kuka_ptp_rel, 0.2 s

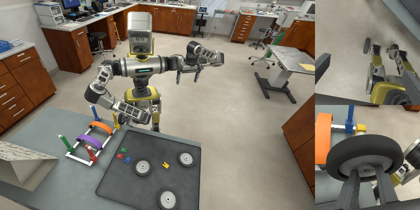R joints 98 16 -125 96 -53 103 2, 279 -161 157, -66 -50 -56, -75 51 42, 25. L joints 117 65 -73 128 -53 113 -107, 268 241 388, 0 0 -100, 0 -100 0, 110. Torso joints 478. Base. Camera 963 -157 883, -71 22 -67, 25 97 5

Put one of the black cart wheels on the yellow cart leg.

R: PTP_REL {A1 0.17, A2 0.70, A3 -0.21, A4 0.91, A5 -0.26, A6 -0.26, A7 0.12}
R: GRIP(0.0)
